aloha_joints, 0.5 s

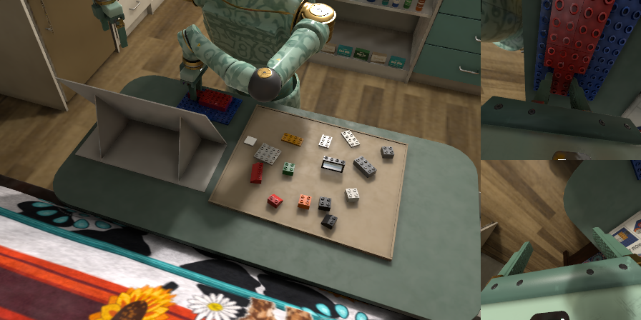R joints 139 74 -90 124 -120 134 -157, 455 -332 183, 0 0 -100, 35 94 0, 110. L joints 109 2 -90 111 121 -110 63, 408 -59 24, 0 -1 -100, 99 14 0, 30. Torso joints 89. Base. Camera 1272 590 957, -56 -31 -77, -50 87 2
[1.906, 0.036, -1.578, 1.940, 2.120, -1.927, 1.099, 0.28, 2.426, 1.288, -1.571, 2.159, -2.098, 2.347, -2.742, 1.00, 0.089, 0.000, 0.000, 0.000]

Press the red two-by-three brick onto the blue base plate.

[1.900, 0.036, -1.580, 1.940, 2.115, -1.927, 1.098, 0.38, 2.426, 1.288, -1.572, 2.159, -2.098, 2.347, -2.742, 1.00, 0.090, 0.000, 0.000, 0.000]
